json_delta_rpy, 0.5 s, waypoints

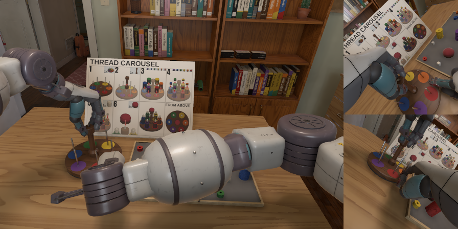R 671 313 8, 29 2 -96, 96 -1 29, 0, tips 44 96 117, 40 136 150, 8 50 80. L 793 390 133, 1 1 -100, -84 54 0, 20, tips 23 -37 153, 34 -77 154, 9 -78 154. Camera 181 204 530, 86 -10 -50, -10 -99 3

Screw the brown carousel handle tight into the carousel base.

{"right": {"position": {"x": 0.5, "y": -0.4, "z": -5.3}, "rotation": {"roll": -0.5, "pitch": 1.5, "yaw": -0.1}, "thumb": {"thumb_x": -0.1, "thumb_y": -0.1, "thumb_z": 0.0}, "index": {"index_x": -0.9, "index_y": -7.5, "index_z": 2.7}, "middle": {"middle_x": 0.0, "middle_y": -0.6, "middle_z": 0.3}}, "left": {"position": {"x": 1.8, "y": 1.2, "z": -2.1}, "rotation": {"roll": -0.7, "pitch": 0.3, "yaw": -5.5}, "grip": 0.05, "thumb": {"thumb_x": -0.5, "thumb_y": -16.9, "thumb_z": -5.0}, "index": {"index_x": -1.6, "index_y": 7.3, "index_z": -2.3}, "middle": {"middle_x": -0.5, "middle_y": 8.5, "middle_z": -3.2}}}
